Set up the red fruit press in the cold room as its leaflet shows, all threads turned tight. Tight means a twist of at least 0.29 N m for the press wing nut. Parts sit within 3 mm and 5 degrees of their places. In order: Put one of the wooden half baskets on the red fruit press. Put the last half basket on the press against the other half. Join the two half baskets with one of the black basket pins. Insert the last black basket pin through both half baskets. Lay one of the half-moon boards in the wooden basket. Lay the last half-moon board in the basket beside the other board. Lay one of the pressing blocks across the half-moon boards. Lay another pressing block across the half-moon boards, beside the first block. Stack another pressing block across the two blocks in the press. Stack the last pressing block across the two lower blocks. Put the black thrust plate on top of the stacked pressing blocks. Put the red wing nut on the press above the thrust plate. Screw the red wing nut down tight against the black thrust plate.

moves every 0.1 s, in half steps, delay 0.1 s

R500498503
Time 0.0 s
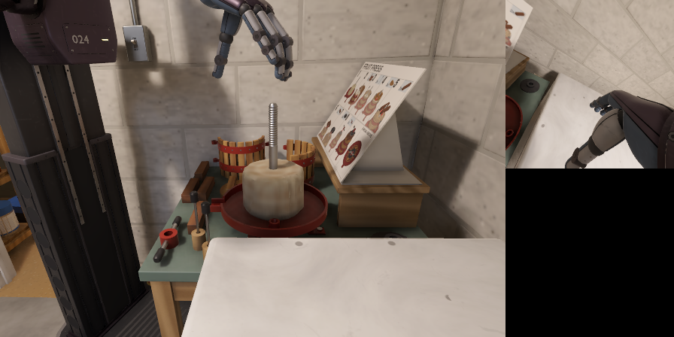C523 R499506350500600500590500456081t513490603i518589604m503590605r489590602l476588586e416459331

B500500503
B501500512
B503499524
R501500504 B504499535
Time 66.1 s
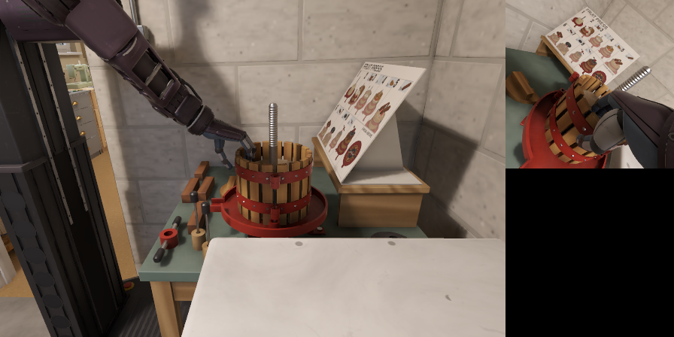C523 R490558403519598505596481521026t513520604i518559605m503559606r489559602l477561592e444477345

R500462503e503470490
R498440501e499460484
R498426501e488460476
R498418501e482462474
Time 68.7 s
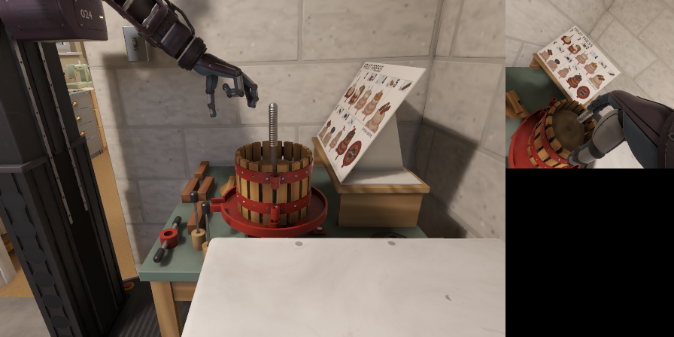C523 R488528401517599504596483521064t513501605i520576606m505579605r492533555l482533550e438459336

R475528488499498506500t500513500i500489500m500488500
R474530487499498506500t500508500i500490500m500488500
R472532488497500507500t500510499i499497499m500496499
R472530488497500507500t500502500i500496500m500496500
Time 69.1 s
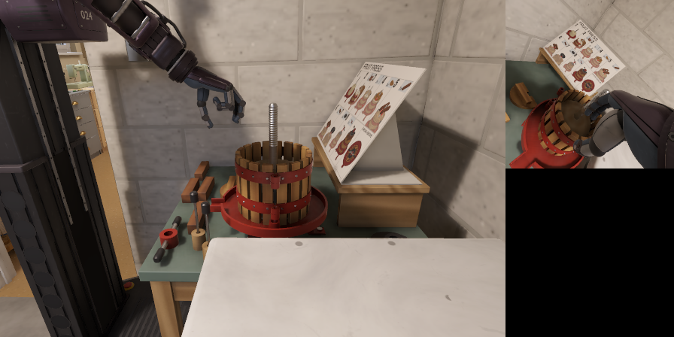C523 R482534398512599504597487522037t513514605i520564606m505564605r492533555l482533550e435462334

R471532486497500507500t500503500i500498500m500498500e476520487
R471532486497498507500t501508498i500493499m500494499r500501499l501500499e475522488
R471532486497498507500t500499500i500499500m500500501r500501500l501500500e480518492
R471532486499500506500t500509498i499495499m500496499r500500499l501500499e483512493
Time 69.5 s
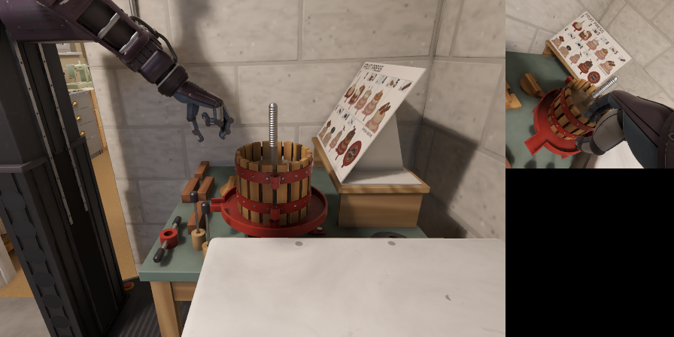C523 R475542394507600502597493523026t513521603i520558605m505560604r492534555l482533550e431466332

R472532488499500506500t499497501i500503501m500502501r500500501l500500501
R475532488499500506500m500501500
R478534489499498506500
R479536491499498506500
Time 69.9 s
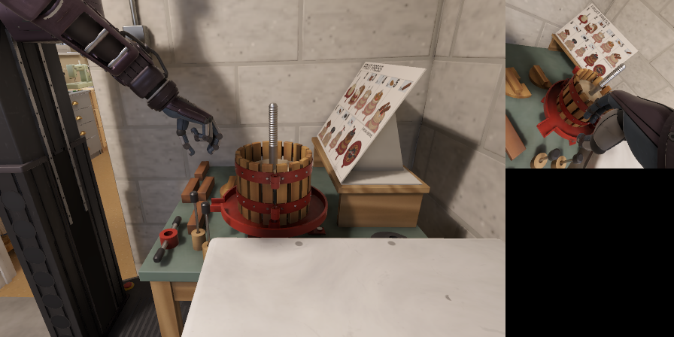C523 R470549391503600501597497524030t512519604i520561606m505561605r492534556l482533550e428469331

R480536492498500504500e486522498
R484536494498500504500e487524499
R490532497
R496530501
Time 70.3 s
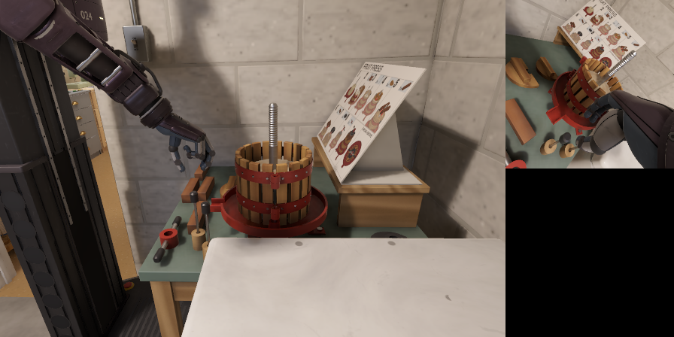C523 R466556390500600500597500524031t512518604i520561606m505561605r492534556l482533550e426473332

R498528501
R498528501
R498518501
hold
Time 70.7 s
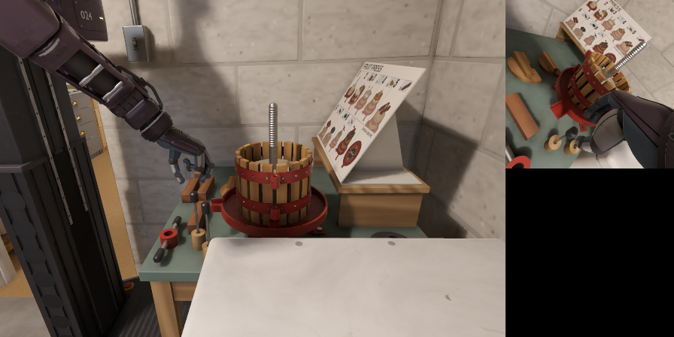C523 R466562389500600500597500524031t512518604i520561606m505561605r492534556l482533550e427477333

hold
hold
hold
R499516506
R497534507497500500500
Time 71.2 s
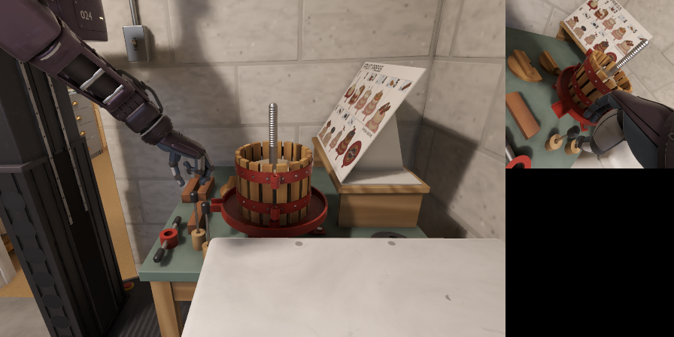C523 R466564390500600500597500524031t512518604i520561606m505561605r492534556l482533550e427477333

R499540506
R501536504
R500524503
hold
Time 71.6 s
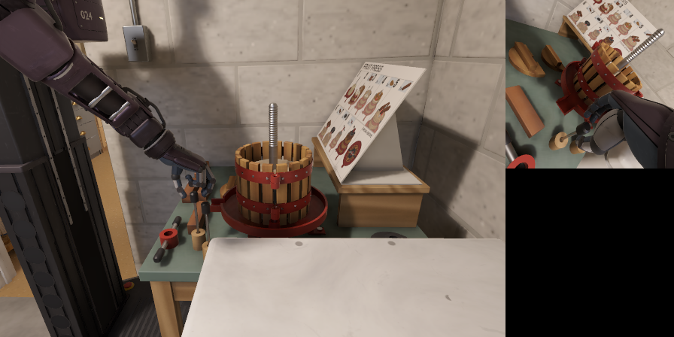C523 R466571390500600499597500524031t512518604i520561606m505561605r492534556l482533550e428482336

hold
R498498501
Rt500505500i500494500m500495500
hold
Ri500493499m500495500
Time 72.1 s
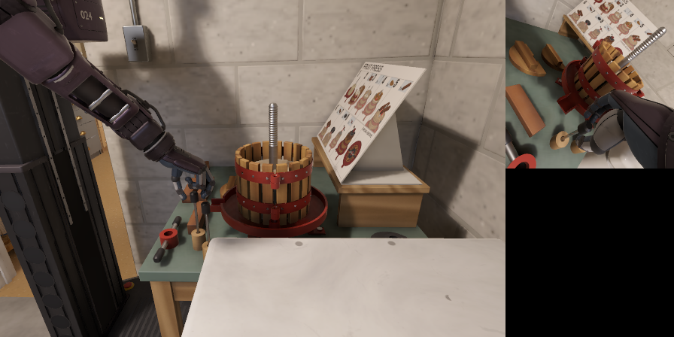C523 R466571390500600499597500524024t512521604i520557606m505558605r492534556l482533550e428482336

Rt500504500i500493499m500495500
Rt500504500i500494500m500495500
Rm500495500
Rt500504500i500496500m500495500
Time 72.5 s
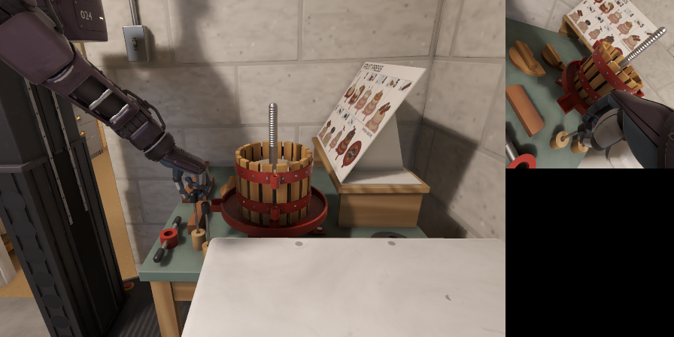C523 R466571390500600499597500524014t512525605i520551606m505552605r492534556l482533550e428482336

Rt501500500i500498500m500497500
Rt501505499i500497499m500499499r500500499l500500499
Rt501510497i499496498m500497498r500500497l500500498
R500498503t501512496l501500498
R500484503i499495498m500495498l501500498e505486497
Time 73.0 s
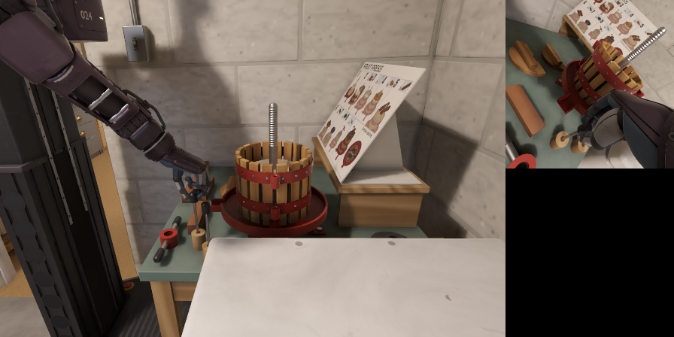C523 R466571390500600499597500524012t513526604i520549605m505551605r492534554l482533549e428482336

R501466502t500507498i499496499m500496499r500500498l501500498
R501454502r500500498l500500498
R498450501r500500498l500500498
R498456501r500500498l500500498
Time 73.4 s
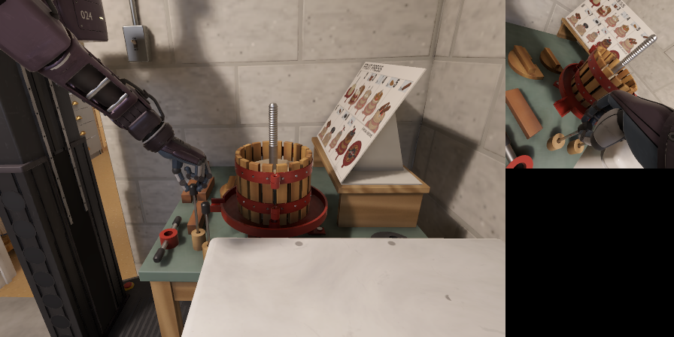C523 R466564390500600499597500524011t513526604i520549605m505552605r492534552l483533547e427477333

R500466503
R500482503
Rr499501499l500501499
hold
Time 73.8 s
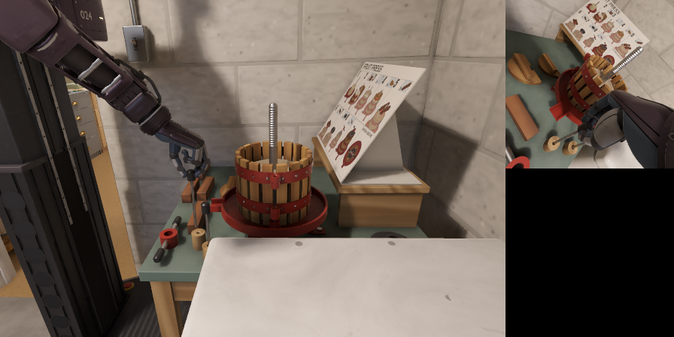C523 R466558390500600499597500524011t512526604i520549605m505552606r492534550l482533545e426474332

hold
hold
R501462502500502500500m500496498r500501499l500501499
R503424500e486458483
R507404500500502500500e483444480
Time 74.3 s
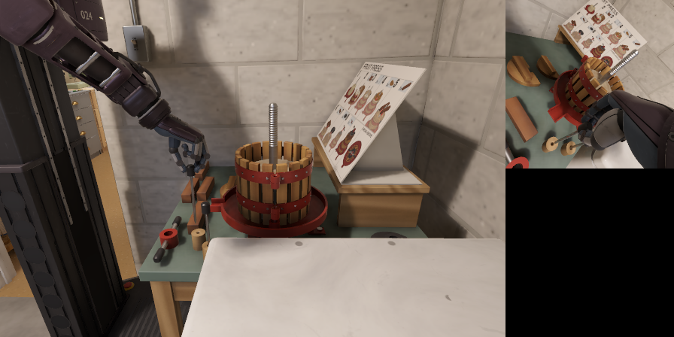C523 R466548390500600499597500523011t512526604i520549605m505551605r491535549l482535544e425470330

R513400498500504500500t501508498e483444483
R527398493500510500500t501509498i500495499m499495498r500501499
R542408490500516500500t501510497l500500499
R562426484500522500500
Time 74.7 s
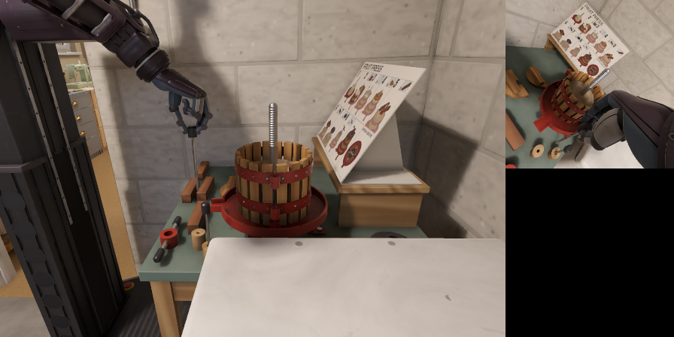C523 R471529388500600500599500516011t512527604i520549606m505551605r492536548l482535544e422459327

R582442477500528500500i499495498m500494498r500500499
R590452476500532500500
R592454475500534500500e543472519
R592452475499534498500e543470523
